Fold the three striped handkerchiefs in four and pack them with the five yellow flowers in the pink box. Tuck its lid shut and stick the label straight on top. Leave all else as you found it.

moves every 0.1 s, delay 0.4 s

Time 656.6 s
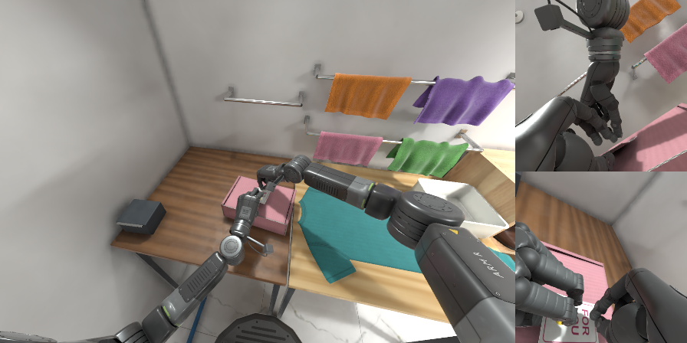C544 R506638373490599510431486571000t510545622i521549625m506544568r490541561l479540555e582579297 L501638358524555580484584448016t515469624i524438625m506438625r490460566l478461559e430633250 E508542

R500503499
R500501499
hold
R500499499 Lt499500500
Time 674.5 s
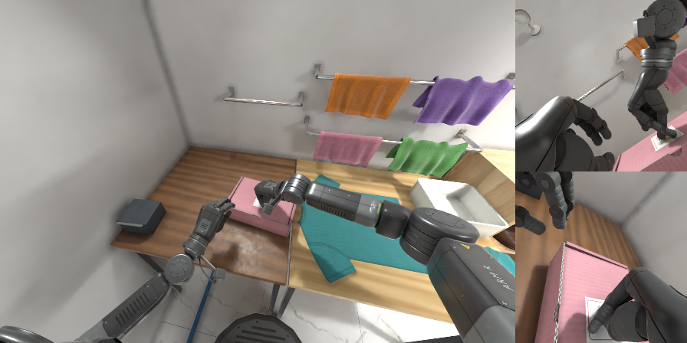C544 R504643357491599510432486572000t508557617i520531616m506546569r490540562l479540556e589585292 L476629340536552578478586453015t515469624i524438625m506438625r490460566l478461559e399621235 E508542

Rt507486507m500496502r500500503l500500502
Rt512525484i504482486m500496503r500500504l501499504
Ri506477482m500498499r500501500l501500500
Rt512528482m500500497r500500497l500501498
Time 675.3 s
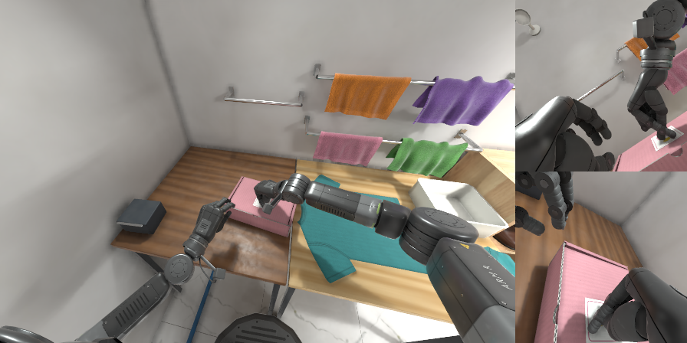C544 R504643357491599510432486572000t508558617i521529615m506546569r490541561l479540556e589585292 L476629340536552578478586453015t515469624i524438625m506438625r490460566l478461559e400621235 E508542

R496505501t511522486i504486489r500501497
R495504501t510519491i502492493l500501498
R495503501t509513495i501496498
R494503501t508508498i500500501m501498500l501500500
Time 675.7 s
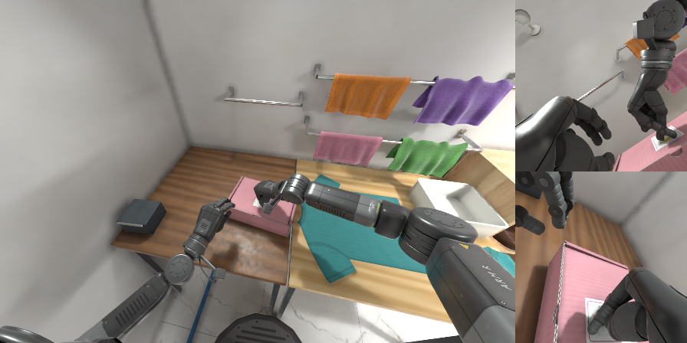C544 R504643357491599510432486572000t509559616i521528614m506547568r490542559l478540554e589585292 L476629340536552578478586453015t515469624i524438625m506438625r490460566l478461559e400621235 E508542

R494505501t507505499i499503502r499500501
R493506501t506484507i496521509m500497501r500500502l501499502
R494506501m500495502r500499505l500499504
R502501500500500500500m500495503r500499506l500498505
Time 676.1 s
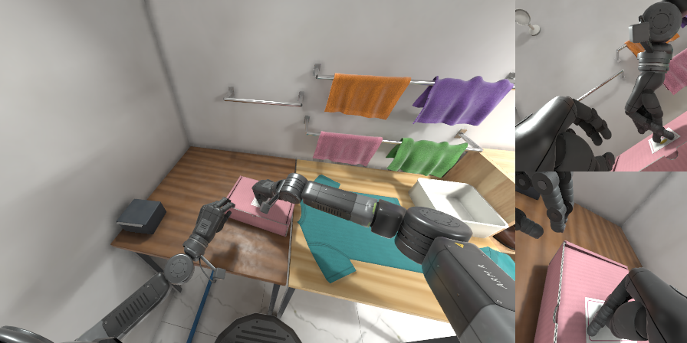C544 R502643358491599510432486572000t509559617i521529615m506549568r490542557l478542552e587586293 L476629340536552578478586453015t515469624i524438625m506438625r490460566l478461559e399621235 E508542

R505502500t510509496i501495498m500496502r500499504
Rt509512494i502490495m500498499r499500500l501500500
Rt507491503i498511504r500500498
Rt508512496i502490494
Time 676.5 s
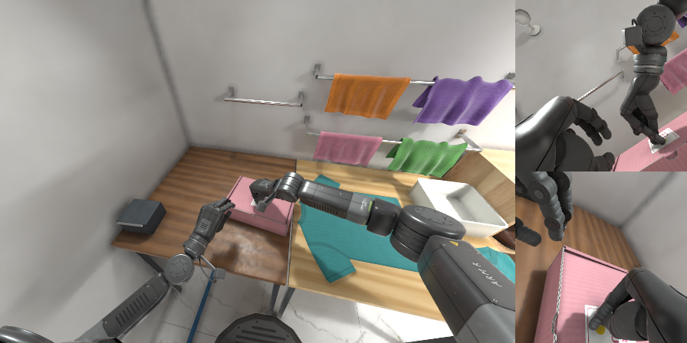C544 R499642359491599511432486572000t507554620i519538620m506546570r490541560l479540555e585585294 L476629340536551578478586453015t515469624i524438625m506438625r490460566l478461559e399621235 E508542

Rt507491504i498512505r501500500
R501503499t508509497i501495498m500500501r500500501l500500501
Rt507491504i498512505m500499500
R500503500m500499502r499500502l500500502
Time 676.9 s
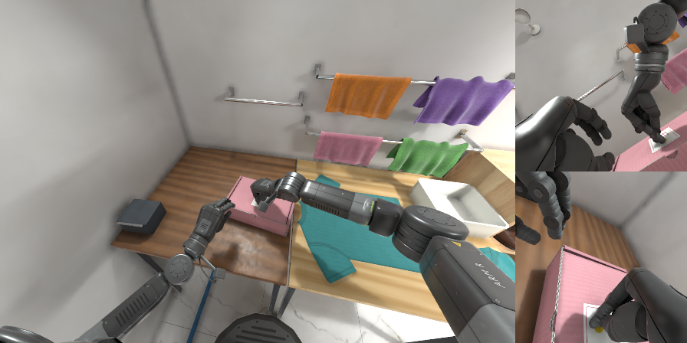C544 R500642359490599511432486572000t508552620i519538621m506544569r490541562l479540556e586585293 L476629340536552578478586453015t515469624i524438625m506438625r490460566l478461559e400621234 E508542

R498503501m500499503r500499502
R497504501r500499502l500499502
R496504501m500500503r500500502
R495504501
R495505502r500500501
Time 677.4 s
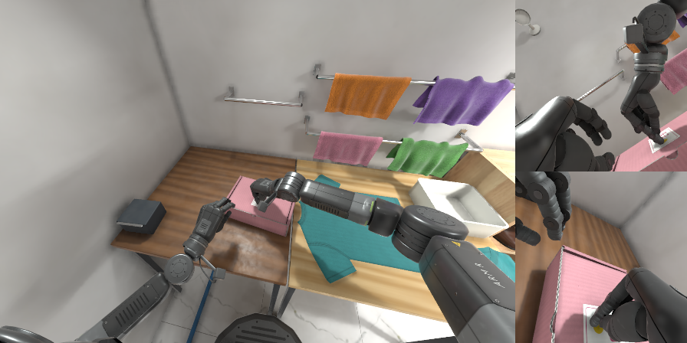C544 R500642359490599511432486572000t508551621i518541622m506544570r490541563l479540557e586585293 L476629340536552578478586453015t515469624i524438625m506438625r490460566l478461559e400621234 E508542

R494505501m500500499r500500499l501501499
R495505501m501500500r500500499l501501500
R495505501r499500500
R494505501m500500501r500500501l500500501
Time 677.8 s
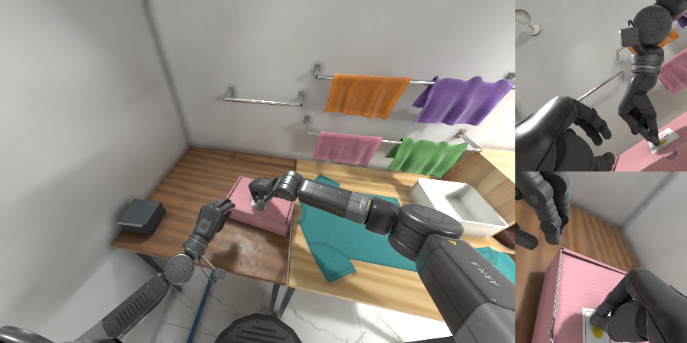C544 R499641360491599511432486572000t507548622i518543623m506544573r490540565l478539559e584585294 L476629340536552578478586453015t515469624i524438625m506438625r490460566l478461559e399621235 E508542

R495505501
R494506501
R495505501t507496502m500500501
R496506501i500506502
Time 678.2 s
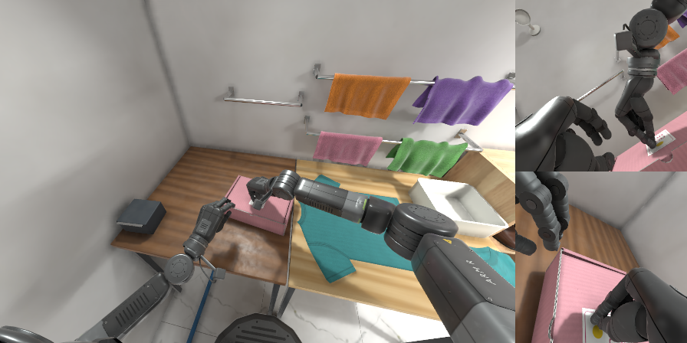C544 R497641361491599511432486572000t507547622i518544623m507544573r490540565l479540559e582585295 L476629340536552578478586453015t515469624i524438625m506438625r490460566l478461559e399621235 E508542

R498505500i500506502
R498506500
Rt510527486i506477486m500500497r500500497l500500498
Rt510529485i506474485
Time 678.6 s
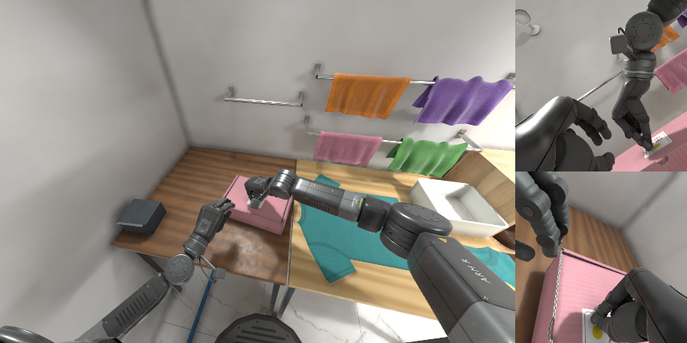C544 R495641361491599511432486572000t507547623i518545624m506544574r490540566l479539559e580585295 L476629340536552578478586453015t515469624i524438625m506438625r490460566l478461559e399621235 E508542

Rt509528485i507474483m500500497r500500497l501500497
Rt508517492i504487492m500500497r500500497
Rt508511495i502495497l501501498
Rt508512495i502495497m500500498r500500498l500500498 Li500499500m500499500
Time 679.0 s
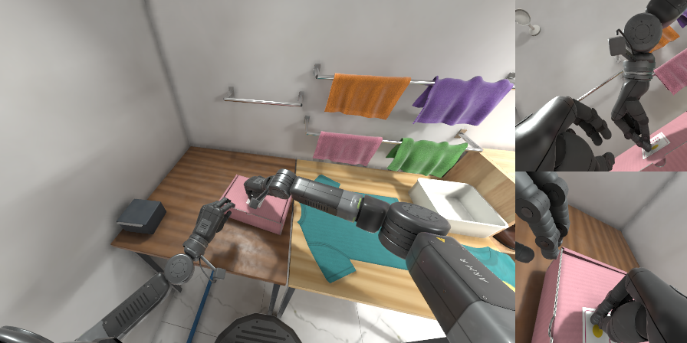C544 R494642361491599511432486572000t508551621i519540621m506544573r490540564l479539558e580585296 L476629340536552578478586453015t515469624i524438625m506438625r490460566l478461559e399621235 E508542

R501499499t507504499i500502501l500500499 L500499499t500506500i500493500m500494500
R501496499t503475508i496531510m500498500r500500502l500500502 L499499499t500512500i500488500m500488500
R500491500t506446507i495557508m500499501r500499503l500500503 L497498498t500516500i500484500m500484500
R500486500t506438503i499562503l500500503 L496496497t500518500i500483500m500483500
R502486499t506445495i497542495m500499503r500500502 L495496497t500518500i500483500m500483500
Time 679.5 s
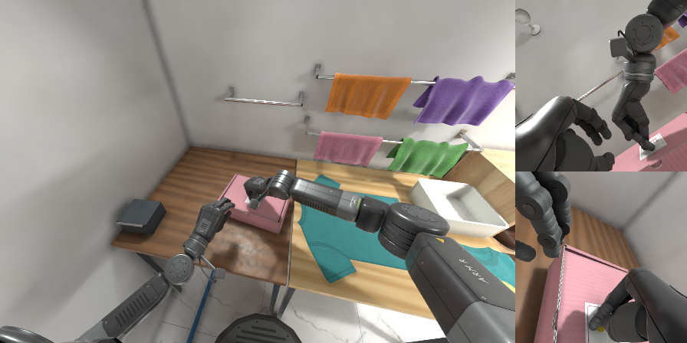C544 R494642361491599511432486572000t508554619i520535619m506546571r490540561l479540555e579586295 L476629340536552578478586453015t515469624i524438625m506438625r490460566l478461559e400621234 E508542

R502484499i499519495r500500502l500500502 L494495497t500518500i500483500m500483500
R503484498500501500500t501492497 L493495497t500518500i500483500m500482500
R504485497500502501500t500501500r500500502 L493495496t501516498i500485499m500483499
R507487495501502501500t499504502r500501501 L492495497
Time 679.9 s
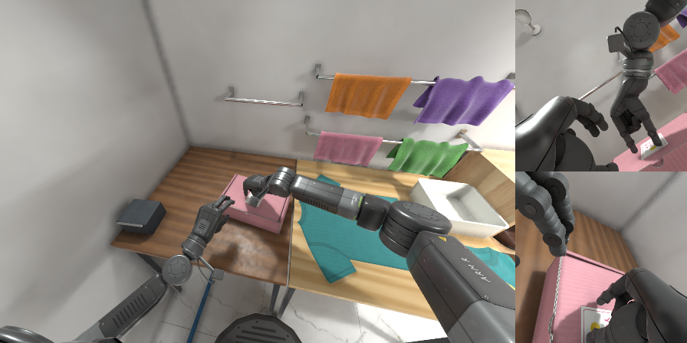C544 R494639361491599510432486572040t513511628i516587628m506545572r490539563l479540557e580584296 L475628339536552578478586453048t515485624i524421625m506421626r490460566l478461559e398620233 E508542

R509487493501502501500 L491495497i499496499m500495500
R511489491501502501500t500501501e515495496 L490494498501500500500t500502500m500499500
R513489490501502501500 L491494497
R515490489501502501500 L490494498
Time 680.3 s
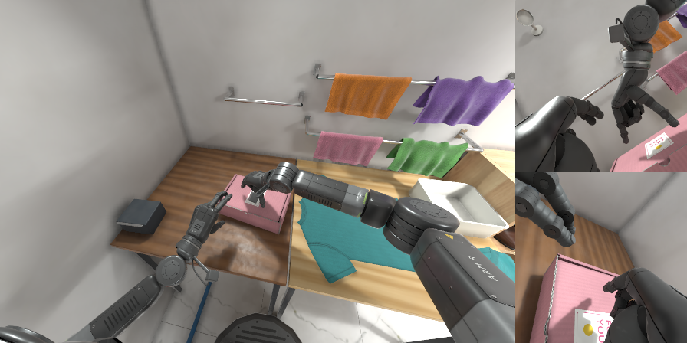C544 R495634361491599510433486573072t515486622i515602625m506544574r490539565l478540559e582582296 L472627338536552578478586453094t515507624i524398625m506398626r490460566l478461559e396618232 E508542

R516490488500502501500 L490495498
R517491487500503501500 L489495498
R517491487500503501500 L490495498
R516491488501502501500 L490495498501501499500
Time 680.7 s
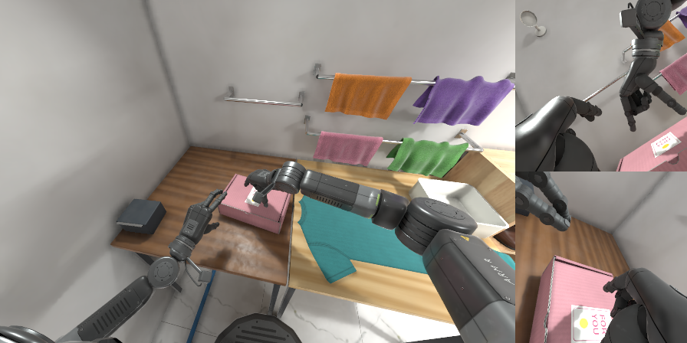C544 R499629358490599512435484574070t515487623i515602625m506544574r490540566l478540559e588581294 L467624337536551578478586454096t515513623i523394624m506394625r490460566l478461559e392615231 E508542

R516491489501502501500 L491495499
R515492489501502501500 L491495499
R514492490500502501500 L492496499
R514492490500503501500 L493496498
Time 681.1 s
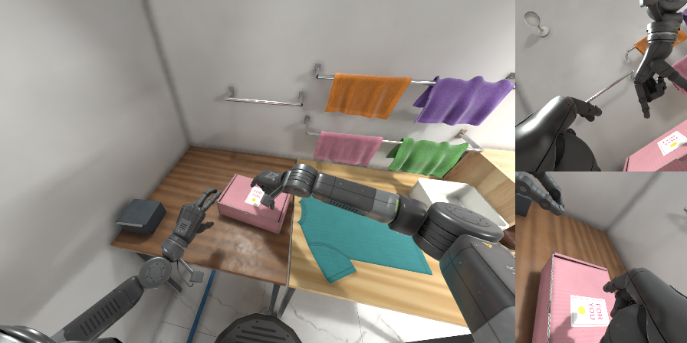C544 R505626353489598514438482576070t515488623i515602625m506544574r490540566l478540559e595580290 L463623336536551578478586454096t515512623i523394624m506394625r490460566l478461559e388611230 E508542

R514492490501503501500 L493496499500499500500
R514493490501503501500 L492496499
R514493490 L492496499
R514493490501502500500 L492496499
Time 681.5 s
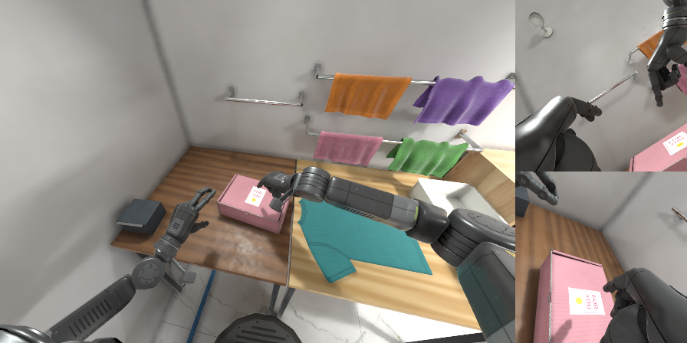C544 R510622349488598515440481578070t515488623i515602625m506544574r490540566l478540559e601580286 L459621336537550578479587455096t515512623i523394624m506394625r490460566l478461559e384607230 E508542

R514492490501503500500e513494491 L493496499
R515493490501503501500 L493497499
R514493491500503501500 L493497499501499500500
R515494490500503501500 L492497499
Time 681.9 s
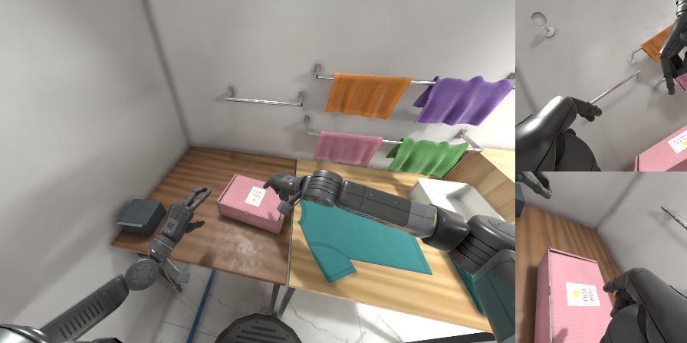C544 R515620345487598517444479580070t515488623i515602625m506544574r490540566l478540559e606580282 L456620336537550578479587455096t515512623i523394624m506394625r490460566l478461559e382604230 E508542

R515493490501503500500 L493497499
R515494490501502500500 L493497499
R514494490501502500500 L494496500
R515495490501503501500 L493497500
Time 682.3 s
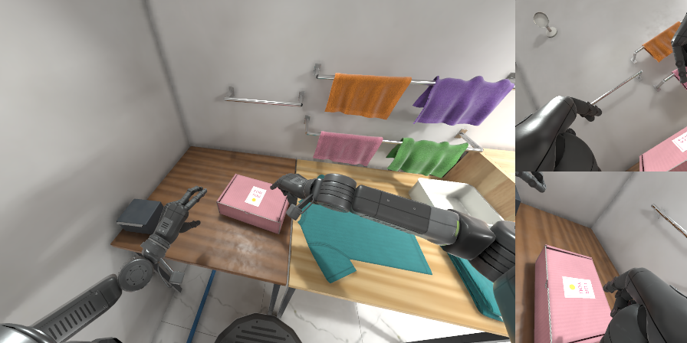C544 R521617341487597519447477582070t515488623i515602625m506544574r490540566l478540559e612578278 L453619335537550579479587455096t515512623i523394624m506394625r490460566l478461559e379601230 E508542

R515495490501503501500 L494497500
R515495490500503501500 L494498500e494490502
R514495491500502500500 L495497500e495491502
R512496492500502500500 L495498500e496493501
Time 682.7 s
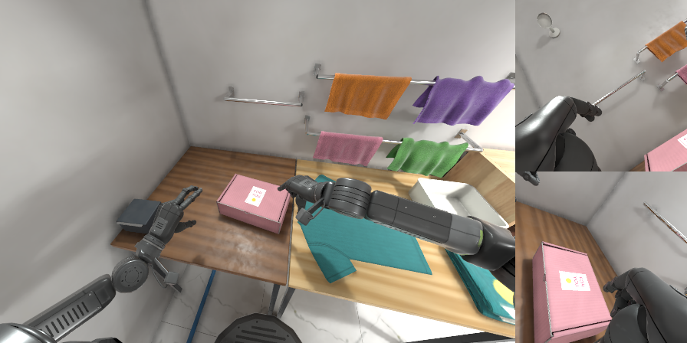C544 R526614337488597520450476583070t515488623i515602625m506544574r490540566l478540559e616577273 L449618335536549579480587455096t515512623i523394624m506394625r490460566l478461559e377597230 E508542

R510498494 L496499500501499500500e497496500
R507498497500501501500 Le498498500
R503499499
hold
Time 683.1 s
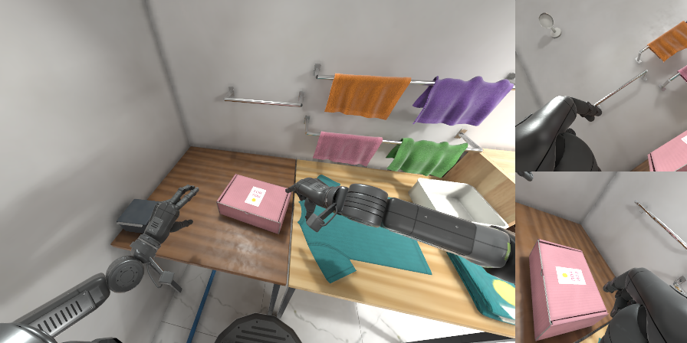C544 R532613333488597522453475585070t515488623i515602625m506544574r490540566l478540559e621576268 L447617335536549579480587455096t515512623i523394624m506394625r490460566l478461559e375594230 E508542

hold
hold
hold
hold
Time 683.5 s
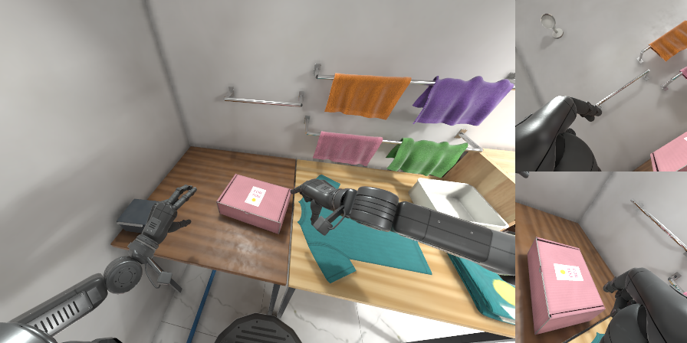C544 R535612331487597522455474585070t515488623i515602625m506544574r490540566l478540559e623575265 L446617335536548580480587456096t515512623i523394624m506394625r490460566l478461559e374593231 E508542

hold
R501500501
hold
hold
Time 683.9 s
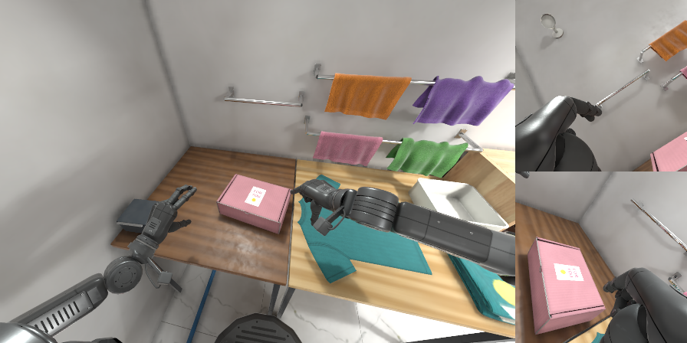C544 R534612331487597522455474585070t515488623i515602625m506544574r490540566l478540559e623576265 L446617335536548580480587456096t515512623i523394624m506394625r490460566l478461559e374593231 E508542

hold
hold
hold
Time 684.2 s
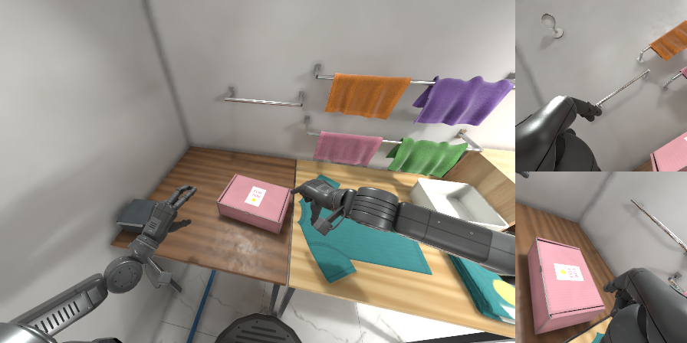C544 R534612331487597522455474585070t515488623i515602625m506544574r490540566l478540559e623576265 L446617335536548580480588456096t515512623i523394624m506394625r490460566l478461559e374593231 E508542

hold
hold
hold
hold
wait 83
done
